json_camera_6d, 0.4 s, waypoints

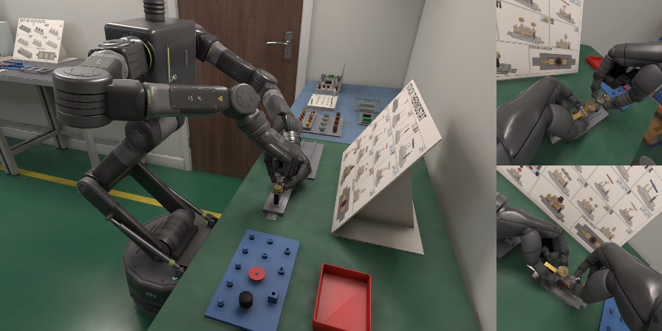R 80 32 789, -1 87 50, 98 12 -17, 5, tips 14 33 125, 16 61 126, 6 44 69, -9 40 61, -21 39 55. L 93 49 835, -55 75 -37, -78 -31 54, 5, tips 15 -33 124, 16 -61 125, 7 -44 66, -10 -42 58, -22 -41 53. Base. Camera 491, 1 -87 -50
{"right": {"position": [0.080, 0.032, 0.789], "rotation": [0.210, -0.485, 0.849, 0.978, 0.116, -0.175], "gripper": 0.005, "thumb": [0.014, 0.033, 0.125], "index": [0.016, 0.061, 0.126], "middle": [0.006, 0.044, 0.069], "ring": [-0.009, 0.040, 0.061], "little": [-0.021, 0.039, 0.055]}, "left": {"position": [0.093, 0.049, 0.835], "rotation": [-0.284, -0.586, -0.759, -0.784, -0.313, 0.536], "gripper": 0.005, "thumb": [0.015, -0.033, 0.124], "index": [0.016, -0.061, 0.125], "middle": [0.007, -0.044, 0.066], "ring": [-0.010, -0.042, 0.058], "little": [-0.022, -0.041, 0.053]}, "base": [0.000, 0.000, 0.000]}

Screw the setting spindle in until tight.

{"right": {"position": [0.081, 0.032, 0.789], "rotation": [0.898, -0.214, 0.384, 0.439, 0.452, -0.776], "gripper": 0.000, "thumb": [0.015, 0.038, 0.123], "index": [0.016, 0.055, 0.124], "middle": [0.006, 0.044, 0.067], "ring": [-0.010, 0.042, 0.059], "little": [-0.021, 0.041, 0.053]}, "left": {"position": [0.093, 0.049, 0.835], "rotation": [-0.284, -0.586, -0.759, -0.783, -0.315, 0.536], "gripper": 0.000, "thumb": [0.015, -0.038, 0.122], "index": [0.016, -0.058, 0.124], "middle": [0.007, -0.044, 0.066], "ring": [-0.010, -0.042, 0.058], "little": [-0.021, -0.041, 0.053]}, "base": [0.000, 0.000, 0.000]}
